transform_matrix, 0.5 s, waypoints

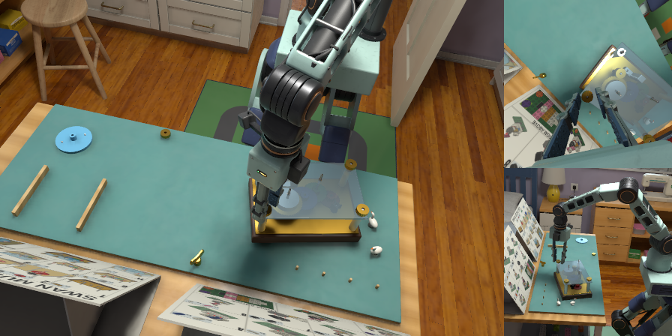R 559 -38 130, 0 -1 -100, -93 37 0, 36. Base. Camera 980 -31 772, -61 -7 -79, -22 97 9
matrix: -0.373 -0.928 -0.002 0.559 -0.928 0.373 -0.005 -0.038 0.006 0.000 -1.000 0.130; gripper: 0.036
base: 0.000 0.000 0.000

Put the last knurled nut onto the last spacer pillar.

matrix: -0.206 -0.979 0.000 0.542 -0.979 0.206 -0.006 -0.062 0.005 -0.001 -1.000 0.160
